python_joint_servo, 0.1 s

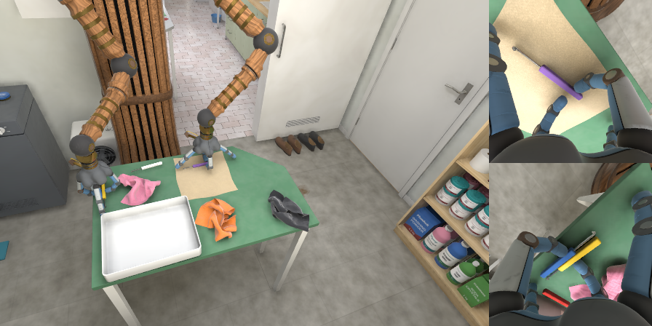R joints -88 30 122 93 -26 -77 -123, 470 -226 842, 0 0 -100, -3 100 0, 23, tips 0 -21 162, 134 0 166, 0 21 161, -134 0 167. L joints 60 60 -143 100 41 -54 72, 414 261 849, 0 0 -100, -100 0 0, 26, tips 0 23 163, 146 0 158, 0 -23 163, -146 0 158. Torso joints 674. Base. Camera 1378 15 1860, -64 30 -70, 34 94 9
right.servo_j([-1.538, 0.526, 2.130, 1.620, -0.449, -1.343, -2.155])
right.gripper.move(0.023)
right.move_thumb(0.000, -0.021, 0.162)
right.move_index(0.134, 0.000, 0.166)
right.move_middle(0.000, 0.021, 0.161)
right.move_ring(-0.134, 0.000, 0.167)
left.servo_j([1.047, 1.054, -2.487, 1.751, 0.710, -0.939, 1.264])
left.gripper.move(0.026)
left.move_thumb(0.000, 0.023, 0.163)
left.move_index(0.146, 0.000, 0.158)
left.move_middle(0.000, -0.023, 0.163)
left.move_ring(-0.146, 0.000, 0.158)
torso.move(0.674)
base.move(0.000, 0.000, 0.000)

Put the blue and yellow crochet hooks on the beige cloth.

right.servo_j([-1.536, 0.525, 2.129, 1.616, -0.449, -1.342, -2.153])
right.gripper.move(0.008)
right.move_thumb(0.000, -0.018, 0.160)
right.move_index(0.126, 0.000, 0.171)
right.move_middle(0.000, 0.016, 0.159)
right.move_ring(-0.126, 0.000, 0.172)
left.servo_j([1.052, 1.064, -2.484, 1.770, 0.712, -0.949, 1.267])
left.move_index(0.145, 0.000, 0.158)
left.move_middle(0.000, -0.023, 0.162)
